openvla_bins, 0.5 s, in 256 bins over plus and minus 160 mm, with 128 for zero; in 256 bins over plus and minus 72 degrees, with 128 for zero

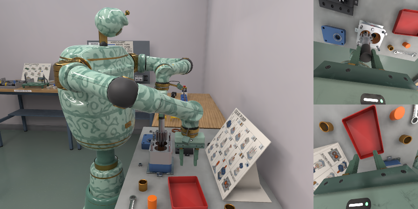R 126 228 882, 0 96 28, -100 -2 5, 42. L 24 43 1089, -2 96 28, -7 28 -96, 30. Base. Camera 621, 0 -96 -28

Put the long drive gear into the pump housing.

128 128 128 128 128 128 98 128 161 138 128 128 128 0 128 128 128
